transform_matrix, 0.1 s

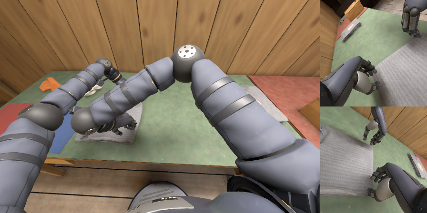R 412 99 891, -5 4 -100, 78 -62 -7, 26, tips 15 27 124, 21 67 126, 4 67 126, -13 68 122, -28 70 109. L 618 67 887, 3 8 -100, 30 95 9, 25, tips 15 -27 125, 21 -67 125, 4 -68 126, -12 -68 122, -28 -70 109. Base. Head -12 48. Camera 127 -16 1337, 65 -14 -74, -21 -98 0
right matrix: 0.620 0.783 -0.053 0.412 0.785 -0.619 0.040 0.099 -0.001 -0.066 -0.998 0.891; gripper: 0.026; thumb: 0.015 0.027 0.124; index: 0.021 0.067 0.126; middle: 0.004 0.067 0.126; ring: -0.013 0.068 0.122; little: -0.028 0.070 0.109
left matrix: -0.952 0.305 0.026 0.618 0.306 0.948 0.085 0.067 0.001 0.089 -0.996 0.887; gripper: 0.025; thumb: 0.015 -0.027 0.125; index: 0.021 -0.067 0.125; middle: 0.004 -0.068 0.126; ring: -0.012 -0.068 0.122; little: -0.028 -0.070 0.109
base: 0.000 0.000 0.000
head: -0.208 0.838

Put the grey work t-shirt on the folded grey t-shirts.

right matrix: 0.731 0.680 -0.056 0.409 0.682 -0.729 0.061 0.092 0.001 -0.083 -0.997 0.889; thumb: 0.015 0.026 0.124; index: 0.021 0.067 0.125
left matrix: -0.947 0.321 0.030 0.615 0.322 0.942 0.097 0.056 0.003 0.102 -0.995 0.884; index: 0.021 -0.067 0.126; middle: 0.004 -0.067 0.126
